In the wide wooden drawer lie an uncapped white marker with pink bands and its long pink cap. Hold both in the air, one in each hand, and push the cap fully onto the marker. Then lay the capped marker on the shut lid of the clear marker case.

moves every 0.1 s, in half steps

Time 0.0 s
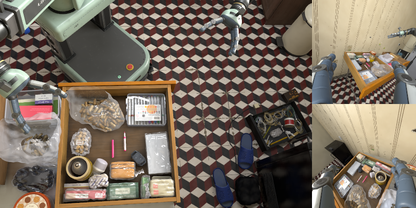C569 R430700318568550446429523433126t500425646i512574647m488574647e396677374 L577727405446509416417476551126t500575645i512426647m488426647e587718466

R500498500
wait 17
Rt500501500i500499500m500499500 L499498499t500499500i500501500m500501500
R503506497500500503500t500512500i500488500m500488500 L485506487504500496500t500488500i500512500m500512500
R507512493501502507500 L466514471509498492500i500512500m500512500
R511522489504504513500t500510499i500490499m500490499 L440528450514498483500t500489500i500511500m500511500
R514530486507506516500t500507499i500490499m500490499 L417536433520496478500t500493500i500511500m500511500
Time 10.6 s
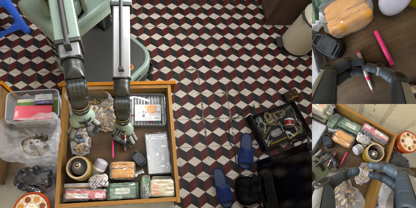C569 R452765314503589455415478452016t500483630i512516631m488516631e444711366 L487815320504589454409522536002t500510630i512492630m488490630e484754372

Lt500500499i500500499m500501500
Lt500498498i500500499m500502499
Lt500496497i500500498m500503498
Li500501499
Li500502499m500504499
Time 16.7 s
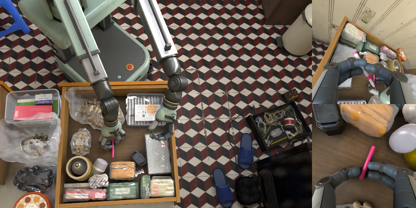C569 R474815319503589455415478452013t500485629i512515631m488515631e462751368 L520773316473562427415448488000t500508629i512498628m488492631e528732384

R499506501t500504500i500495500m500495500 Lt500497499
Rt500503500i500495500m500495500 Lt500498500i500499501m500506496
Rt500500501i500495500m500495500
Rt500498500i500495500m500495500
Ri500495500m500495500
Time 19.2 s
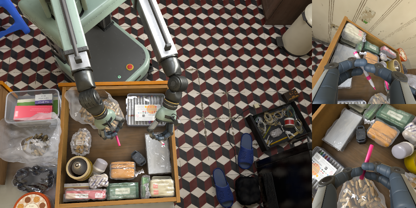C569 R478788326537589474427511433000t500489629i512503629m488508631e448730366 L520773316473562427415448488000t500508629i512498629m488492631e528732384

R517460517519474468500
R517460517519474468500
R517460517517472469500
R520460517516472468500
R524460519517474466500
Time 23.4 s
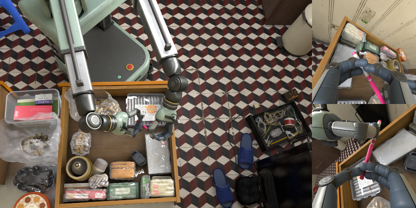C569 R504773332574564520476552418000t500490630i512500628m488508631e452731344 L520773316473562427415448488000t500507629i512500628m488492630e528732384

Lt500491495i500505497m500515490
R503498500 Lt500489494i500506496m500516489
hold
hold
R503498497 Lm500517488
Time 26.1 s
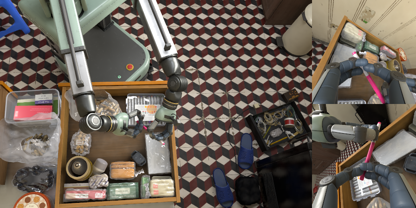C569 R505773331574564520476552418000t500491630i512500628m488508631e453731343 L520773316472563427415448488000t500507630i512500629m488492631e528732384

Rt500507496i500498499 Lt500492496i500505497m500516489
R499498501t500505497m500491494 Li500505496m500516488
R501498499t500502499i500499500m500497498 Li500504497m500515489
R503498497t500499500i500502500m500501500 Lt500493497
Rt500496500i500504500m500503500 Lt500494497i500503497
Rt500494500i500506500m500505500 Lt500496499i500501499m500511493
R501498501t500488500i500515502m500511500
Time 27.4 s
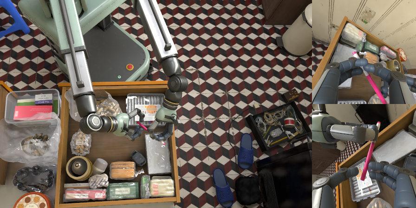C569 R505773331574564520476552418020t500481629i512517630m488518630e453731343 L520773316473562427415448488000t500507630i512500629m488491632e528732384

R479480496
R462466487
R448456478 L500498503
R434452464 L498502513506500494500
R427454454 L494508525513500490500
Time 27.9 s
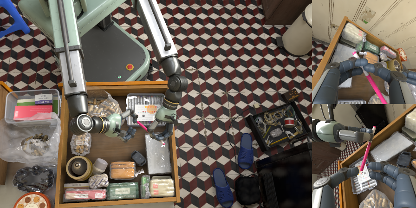C569 R497767328574564520476552418020t500481629i512518630m488518630e446725340 L520773316473563427415449487000t500507630i512500629m488491632e528732384

R423458444 L491516542521500482500
R424460440 L488522556529500478500
R434466447 L485526565533502473500
R450472460 L485526568536502471500
R469484477 L487528569536500471500t500495498
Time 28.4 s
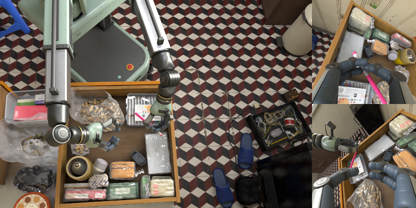C569 R482759316574564520476553418020t500481629i512518630m488518630e434719329 L518778328484580442408467480000t500507630i512500629m488491632e520727387

L485528568536500471500t500494497i500502498m500512491
L485528568536500471500i500503498m500513491
L485528568536502471500i500502498m500512491
L485532568536500471500i500503498m500513491
L484538566534500472500
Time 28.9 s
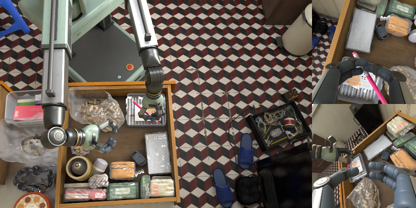C569 R480758315574564520476553418020t500481629i512518630m488518630e432718328 L515785341501592462404491475000t500507630i512500629m488492632e508726389

L485550562533500473500t500495498i500502499m500512492
L487560555530502476500t500496498i500501499m500511492
L491570540521502485500m500511493
L496570521511500492500
L500562508
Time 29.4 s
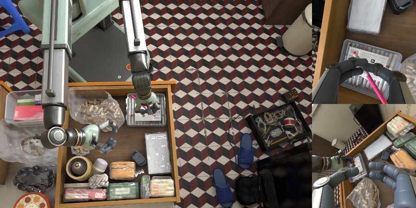C569 R480758315574564520476552418020t500481629i512518630m488518630e432718328 L513797353517597482404512476000t500507630i512500629m488492632e498735389

L500548503501500499500
L501528501
L500512500
hold
hold
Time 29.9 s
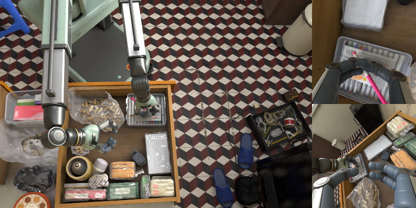C569 R480758315574564520476552418020t500481629i512518630m488518630e432718328 L513805354518597483404514476000t500507630i512500629m488492632e498741388

hold
L501500501
L501502501
L501506501
L501508501
L500510500
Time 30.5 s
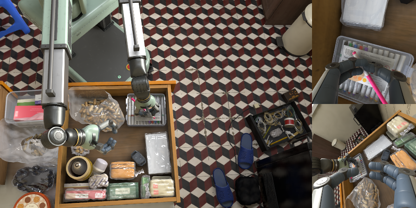C569 R480758315574564520476552418020t500481629i512518630m488518630e432718328 L513807354518597483404514476000t500507630i512500629m488492632e498742388

L500510500
L500510500
L501498501
Lt500495498m500511492
hold
hold
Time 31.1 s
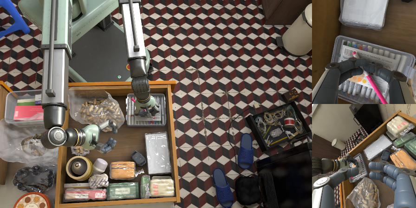C569 R480758315574564520476553418020t500481629i512518630m488518630e432718328 L513807354518597483404514476000t500507630i512500629m488492631e498743388

hold
L500498500
Lm500511493
Lt500498499m500505496
Lt500501500i500499500m500499500
Lt500503500i500497500m500498500
Lt500505500i500495500m500496500
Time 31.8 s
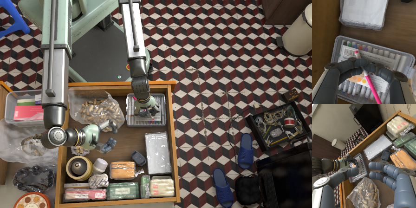C569 R480758315574564520476552418020t500481629i512518630m488518630e432718328 L513807353518597483404514476000t500509630i512498629m488490632e498743388

Lt500511501i500486501m500490499
Lt500508499i500486501
Li500489501m500495499
Li500495501m500500499
Lm500502500
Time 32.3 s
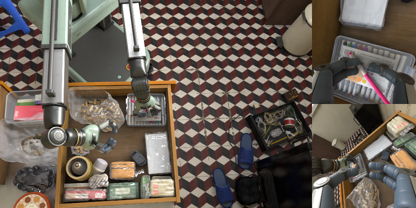C569 R480758315574564520476552418020t500481629i512518630m488518630e432718328 L513807353518597483404514476018t500518629i512484630m488482631e498743388

Li500499501
hold
L501496501i500498501
hold
Li500498501m500502499
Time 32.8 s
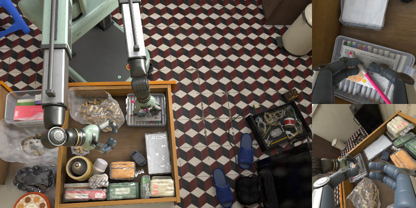C569 R480758315574564520476552418020t500481629i512518630m488518630e432718328 L513807354518597483404514476018t500518629i512483630m488483631e498743388

Li500500501m500501499
L500496500
L500490500i500501500
L500480500
L500464503
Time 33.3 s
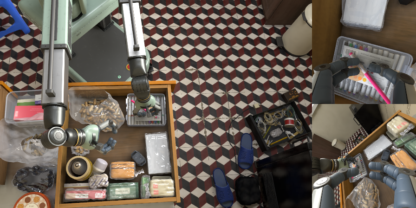C569 R480758315574564520476552418020t500481629i512518630m488518630e432718328 L513806353518597483404514476017t500518629i512484631m488484630e498741388

L500448503
L496430507
L490410510
L481394518
L476380524
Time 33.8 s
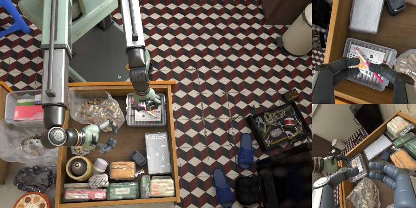C569 R480758315574564520476553418020t500481629i512518630m488518630e432718328 L511788355518597483404514476017t500518629i512484631m488484630e497729390

L476386527
L479404524
L486436517
hold
L497488503
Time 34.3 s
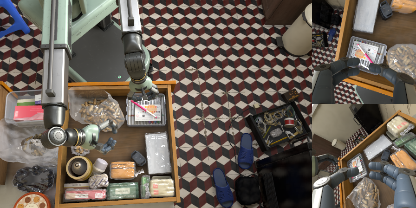C569 R480758315574564520476553418020t500481629i512518630m488518630e432718328 L507772359518597483404514476017t500518629i512484631m488484630e493714395

hold
hold
hold
hold
hold
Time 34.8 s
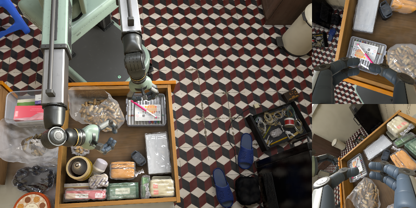C569 R480758315574564520476552418020t500481629i512518630m488518630e432718328 L507772359518597483404514476017t500518629i512484631m488484630e493713395

hold
hold
hold
hold
hold
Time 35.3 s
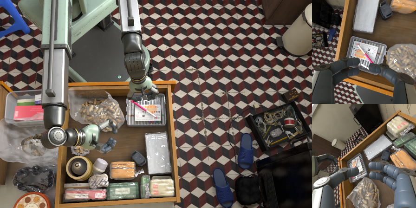C569 R480758315574564520476552418020t500481629i512518630m488518630e432718328 L507772359518597483404514476017t500518629i512484631m488484630e493713395

done
